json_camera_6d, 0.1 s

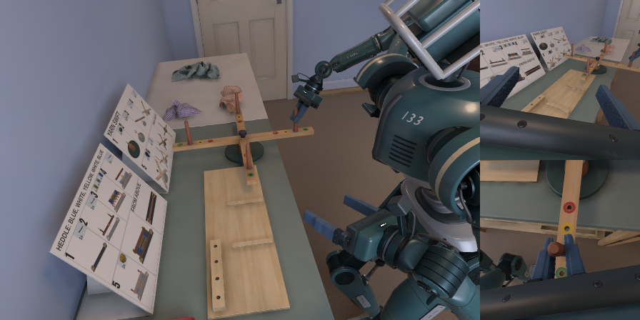R 213 -160 1355, -47 83 29, -39 -49 78, 14. L 177 95 677, -60 -35 72, 79 -18 58, 110. Base. Camera 786, -8 -82 -57
{"right": {"position": [0.213, -0.160, 1.355], "rotation": [-0.794, -0.251, -0.554, -0.389, -0.492, 0.779], "gripper": 0.014}, "left": {"position": [0.177, 0.095, 0.677], "rotation": [0.074, -0.919, -0.388, 0.794, -0.182, 0.581], "gripper": 0.110}, "base": [0.000, 0.000, 0.000]}

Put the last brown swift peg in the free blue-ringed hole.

{"right": {"position": [0.213, -0.158, 1.356], "rotation": [-0.794, -0.250, -0.554, -0.389, -0.491, 0.779], "gripper": 0.000}, "left": {"position": [0.177, 0.095, 0.677], "rotation": [0.074, -0.919, -0.388, 0.794, -0.182, 0.581], "gripper": 0.110}, "base": [0.000, 0.000, 0.000]}
